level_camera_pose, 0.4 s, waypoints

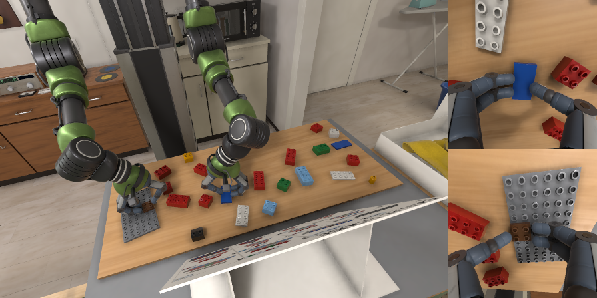R -272 522 383, 2 100 1, -91 2 -42, 29, tips 0 -24 128, 12 22 131, -12 22 131. L -38 533 421, 0 100 1, -100 0 -1, 21, tips 0 19 129, 12 -19 131, -12 -19 130. Camera 547, -6 64 76, 100 9 0
R432630346502600501409502458029t500500500i500500500m500500500 L490633355500600501400500499021t500500500i500500500m500500500

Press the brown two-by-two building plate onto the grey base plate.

R432629346500600500409500458016t500506501i500494500m500494500 L490633356500600501400500499006t500495498i500504499m500503499
